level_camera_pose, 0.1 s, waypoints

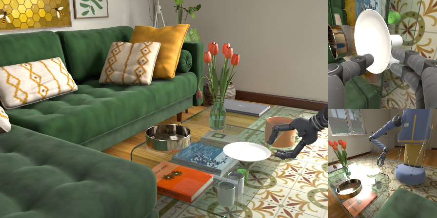R 448 558 1253, -61 67 42, 55 74 -38, 31, tips 0 -28 176, 15 26 178, -15 27 178. Camera 627, -1 30 95, 100 2 0
R612640563439567542555574462031t500500500i500500500m500500500

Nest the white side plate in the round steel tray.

R612641563437565543554576463032
